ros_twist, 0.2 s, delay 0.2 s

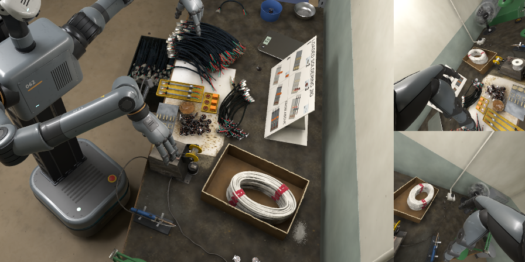R 604 50 1216, 0 0 -100, 100 0 0, 96, tips 17 -13 122, 29 106 123, 6 107 125, -18 107 121. L 330 509 1227, 0 0 -100, -100 0 0, 71, tips 17 13 122, 29 -105 124, 6 -44 76, -13 -39 69. Base. Camera 1079 -409 2322, -32 44 -84, 76 64 4

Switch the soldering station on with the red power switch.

right_twist: {linear: {x: 0.000, y: 0.000, z: 0.000}, angular: {x: 0.00, y: 0.00, z: 0.00}}
right_gripper: {position: 0.060}
right_thumb: {thumb_x: 0.143, thumb_y: 0.302, thumb_z: -0.140}
right_index: {index_x: 0.010, index_y: 0.104, index_z: -0.084}
right_middle: {middle_x: 0.000, middle_y: 0.126, middle_z: -0.056}
right_ring: {ring_x: -0.011, ring_y: 0.097, ring_z: -0.052}
left_twist: {linear: {x: 0.000, y: 0.000, z: 0.000}, angular: {x: 0.00, y: 0.00, z: 0.00}}
left_gripper: {position: 0.071}
left_thumb: {thumb_x: 0.000, thumb_y: 0.000, thumb_z: 0.000}
left_index: {index_x: 0.000, index_y: 0.000, index_z: 0.000}
left_middle: {middle_x: 0.000, middle_y: 0.000, middle_z: 0.000}
left_ring: {ring_x: 0.000, ring_y: 0.000, ring_z: 0.000}
cmd_vel: {linear: {x: 0.000, y: 0.000}, angular: {z: 0.00}}
